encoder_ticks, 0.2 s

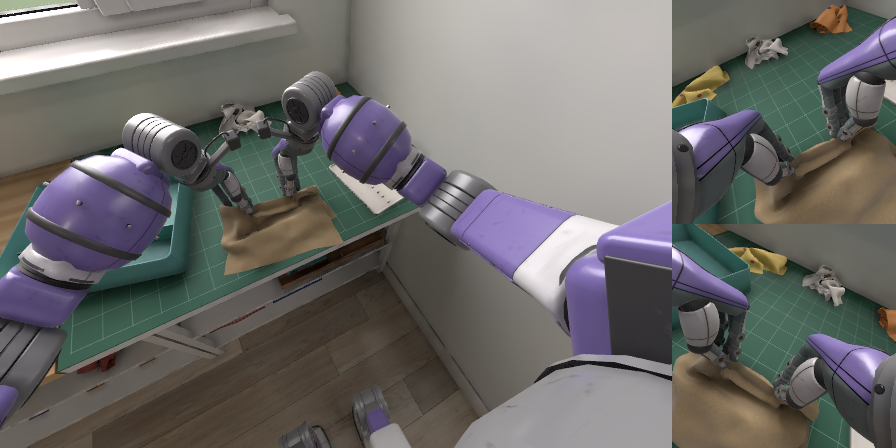R joints 70 21 -38 85 44 -89 33, 548 -82 56, -38 17 -91, 92 15 -36, 0, tips 16 39 123, 22 48 125, 3 44 124, -12 56 120. L joints 77 21 -55 88 45 -85 58, 538 15 56, -34 -24 -91, -94 -1 35, 0, tips 17 -38 124, 23 -50 126, 6 -47 125, -13 -47 122. Torso joints 430. Base. Head -23 56. Camera 151 -28 499, 51 -22 -83, -40 -92 0
2841,2291,1616,3020,2554,1032,2421,0,16,39,123,22,48,125,3,44,124,-12,56,120,2922,2283,1422,3048,2564,1083,2703,0,17,-38,124,23,-50,126,6,-47,125,-13,-47,122,430,0,0,2048,1782,2689

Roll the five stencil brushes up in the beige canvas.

2831,2296,1617,3034,2549,1040,2424,0,19,69,108,18,28,115,5,37,120,-12,56,120,2918,2285,1421,3054,2559,1086,2706,0,20,-69,108,18,-28,114,6,-36,119,-13,-48,122,430,0,0,2048,1782,2689
